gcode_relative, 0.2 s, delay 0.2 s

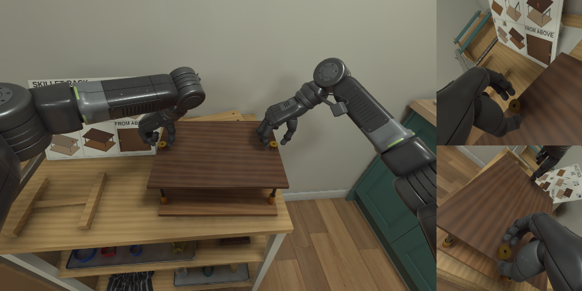R 535 -168 705, 0 0 -100, -4 100 0, 35, tips 15 22 125, 24 72 126, 6 72 125, -10 40 66, -21 39 60. L 534 169 704, 0 0 -100, -25 -97 0, 34, tips 15 -23 124, 24 -72 125, 6 -71 125, -10 -40 66, -21 -39 59. Base. Head 0 44. Camera 77 -1 1129, 72 0 -69, 0 -100 0

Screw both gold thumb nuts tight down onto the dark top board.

T1 G91 G1 X0.1 Y0.5 Z-1.6 A0.0 B0.0 C0.0 S35.2
T2 G91 G1 X-0.2 Y-0.1 Z-1.3 A0.0 B0.0 C0.0 S33.9
